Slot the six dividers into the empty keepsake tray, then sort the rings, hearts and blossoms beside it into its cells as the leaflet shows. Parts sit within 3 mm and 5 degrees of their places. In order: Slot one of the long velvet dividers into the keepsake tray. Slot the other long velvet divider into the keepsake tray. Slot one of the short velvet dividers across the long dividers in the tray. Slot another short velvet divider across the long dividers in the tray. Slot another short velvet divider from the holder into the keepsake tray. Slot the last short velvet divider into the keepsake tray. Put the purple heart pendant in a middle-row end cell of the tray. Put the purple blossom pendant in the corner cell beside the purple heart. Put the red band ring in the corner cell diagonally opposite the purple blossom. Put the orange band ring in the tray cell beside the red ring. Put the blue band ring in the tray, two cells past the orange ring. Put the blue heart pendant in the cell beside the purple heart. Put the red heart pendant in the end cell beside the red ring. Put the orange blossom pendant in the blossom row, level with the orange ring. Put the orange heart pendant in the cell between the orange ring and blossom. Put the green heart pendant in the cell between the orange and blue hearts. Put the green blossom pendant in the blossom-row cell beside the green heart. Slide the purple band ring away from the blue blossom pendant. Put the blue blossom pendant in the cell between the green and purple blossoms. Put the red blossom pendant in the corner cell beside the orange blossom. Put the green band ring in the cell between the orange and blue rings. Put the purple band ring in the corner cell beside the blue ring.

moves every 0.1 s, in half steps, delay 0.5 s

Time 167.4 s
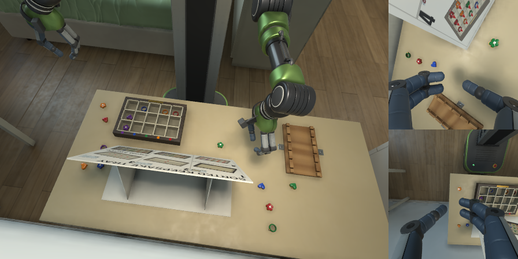C562 R405620379500600500600500502022t500480646i512519646m488519646e460595451 L555658321500594465474533591030t500524629i512477631m488477631e561596410

L516508461539402516500
L514508462535402518500
L512508462524398515500
L510508465511396510500
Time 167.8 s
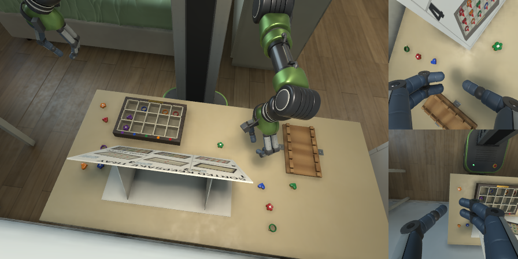C562 R405620379500600500600500502022t500480646i512519646m488519646e460595451 L556658319502595470458528586030t500524629i512477631m488477631e561595406

L508508465503394503500
L510510465498392500500
L510510463498392500500
L510512463498392500500
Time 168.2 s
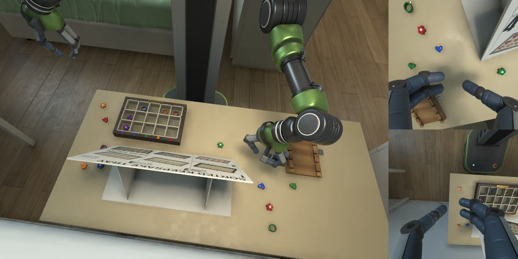C562 R405620379500600500600500502022t500480646i512519646m488519646e460595451 L560660312503600494414505550030t500524629i512477631m488477631e564591391

L509516461498392499500
L510526463498394499500
L507548468498404499500
L506566474495418497500
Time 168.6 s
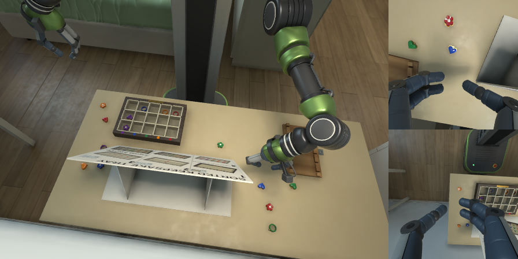C562 R405620379500600500600500502022t500480646i512519646m488519646e460595452 L561661305500600501401500487030t500524629i512477631m488477631e566591391

L504568483497446497500
L503558493
L501536498498492499500
L500518502
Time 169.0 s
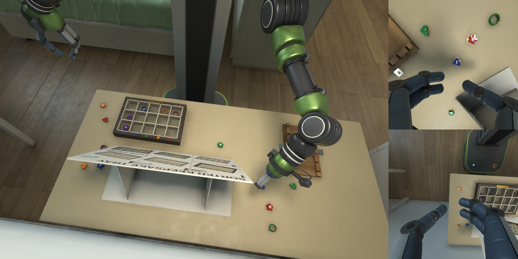C562 R405620379500600500600500502022t500480646i512519646m488519646e460595451 L563665298499600502430501429030t500524629i512477631m488477631e565592394

hold
hold
hold
hold
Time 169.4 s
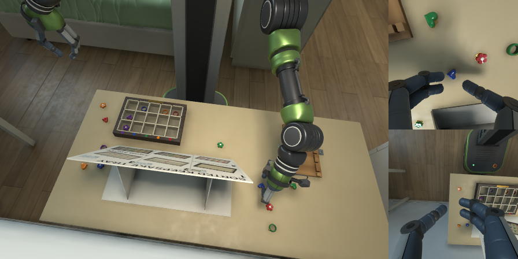C562 R405620379500600500600500502022t500480646i512519646m488519646e460595451 L564676294499600501462501407030t500524629i512477631m488477631e564591391

hold
L497514505500502498500
L494526510
L494524510
